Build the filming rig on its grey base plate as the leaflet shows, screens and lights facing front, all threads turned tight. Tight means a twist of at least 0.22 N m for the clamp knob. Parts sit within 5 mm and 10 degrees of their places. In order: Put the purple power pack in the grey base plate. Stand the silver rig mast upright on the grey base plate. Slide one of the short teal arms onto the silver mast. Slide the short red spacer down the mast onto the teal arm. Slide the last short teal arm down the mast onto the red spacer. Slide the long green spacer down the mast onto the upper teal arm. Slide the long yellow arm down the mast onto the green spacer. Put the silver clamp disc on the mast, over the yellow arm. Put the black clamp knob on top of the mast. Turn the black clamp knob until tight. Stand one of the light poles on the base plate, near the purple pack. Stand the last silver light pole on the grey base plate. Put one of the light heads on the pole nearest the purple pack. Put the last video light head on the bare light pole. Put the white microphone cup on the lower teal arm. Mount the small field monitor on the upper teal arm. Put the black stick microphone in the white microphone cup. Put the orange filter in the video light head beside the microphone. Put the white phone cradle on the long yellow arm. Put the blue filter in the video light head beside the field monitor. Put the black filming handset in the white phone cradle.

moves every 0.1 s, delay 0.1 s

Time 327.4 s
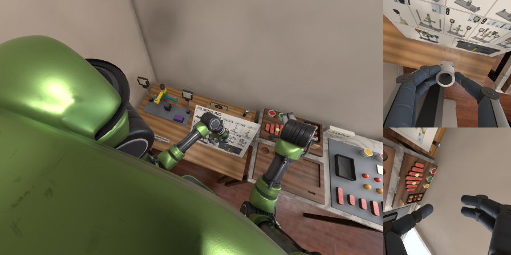C564 R610642326538555575464435567046t500468629i512531631m488531631e556650231 L536698328498600499598501478024t500520644i512480646m488478647e455652275

L460463542500484502500
L457467542500484502500
L453473542501483502500
L450479541501481501500
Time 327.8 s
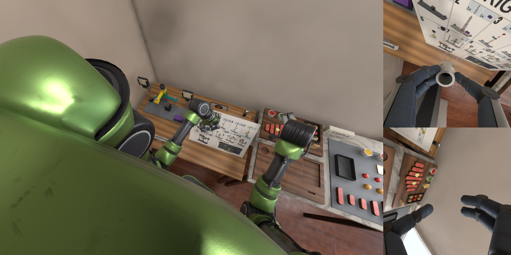C564 R610642326538555575464435567046t500468629i512531631m488531631e556650231 L524687341498600498600502495024t500520644i512480646m488478647e458652275

L447483540501480501500
L446485540501480501500
L445487541501480502500
L445487541501480501500
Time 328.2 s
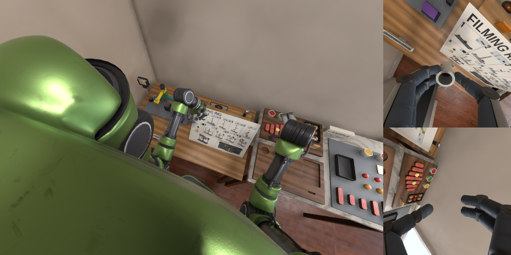C564 R610642326538555575464435567046t500468629i512531631m488531631e556650231 L506680355498600498598503517024t500520644i512480646m488478647e460652276

L444487541501480501500
L444487541501479501500
L444487540501479501500
L445487540501479501500
